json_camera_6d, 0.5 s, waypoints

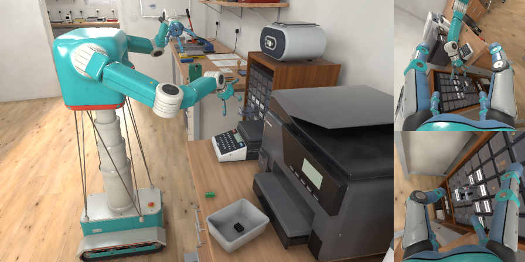R 170 -162 1255, 46 25 85, 81 27 -52, 70, tips 0 -42 122, 94 0 111, 0 42 122, -90 0 113. L -82 -457 1278, 30 78 -55, -95 30 -8, 126, tips 0 73 123, 73 0 123, 0 -73 123, -73 0 123. Camera 578, 0 -89 -46
{"right": {"position": [0.170, -0.162, 1.255], "rotation": [0.365, -0.928, 0.077, 0.807, 0.274, -0.523], "gripper": 0.070, "thumb": [0.000, -0.042, 0.122], "index": [0.094, 0.000, 0.111], "middle": [0.000, 0.042, 0.122], "ring": [-0.090, 0.000, 0.113]}, "left": {"position": [-0.082, -0.457, 1.278], "rotation": [-0.100, -0.545, -0.832, -0.950, 0.301, -0.082], "gripper": 0.126, "thumb": [0.000, 0.073, 0.123], "index": [0.073, 0.000, 0.123], "middle": [0.000, -0.073, 0.123], "ring": [-0.073, 0.000, 0.123]}}

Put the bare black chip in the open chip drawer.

{"done": true}
